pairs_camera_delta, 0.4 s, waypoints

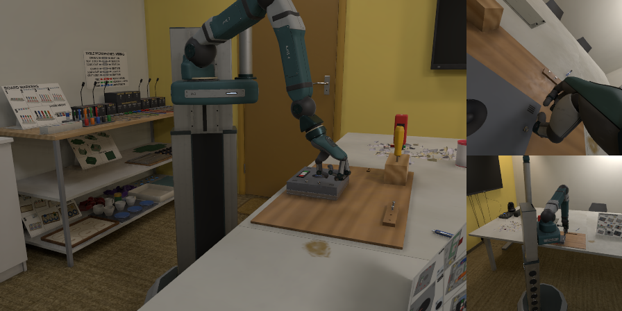R 296 76 1189, -9 97 24, 82 21 -53, 8, tips 17 31 107, 18 64 108, 7 43 74. Base. Camera 416, -1 -97 -22

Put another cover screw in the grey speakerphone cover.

position x=+117 y=+32 z=-100 rotation rx=+0.3 ry=+5.0 rz=-2.0 grip=+1 thumb thumb_x=+0 thumb_y=-1 thumb_z=+0 index index_x=+0 index_y=+0 index_z=+0 middle middle_x=+0 middle_y=+0 middle_z=+0 | base forward=+0 left=+0 turn_left=+0.0
